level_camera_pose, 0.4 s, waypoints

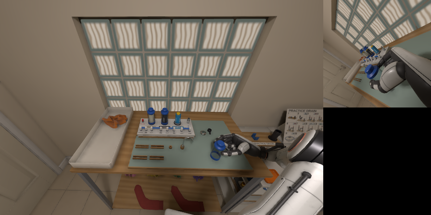R 343 576 404, -96 21 -18, -18 1 98, 31, tips 21 31 177, 21 103 178, 9 64 89, -14 60 80, -31 59 73. Base. Camera 697, 0 58 81, 100 0 0
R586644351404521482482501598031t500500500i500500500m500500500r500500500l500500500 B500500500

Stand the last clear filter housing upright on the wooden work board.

R586646351404520482482501598016t502519496i502480496l501500500
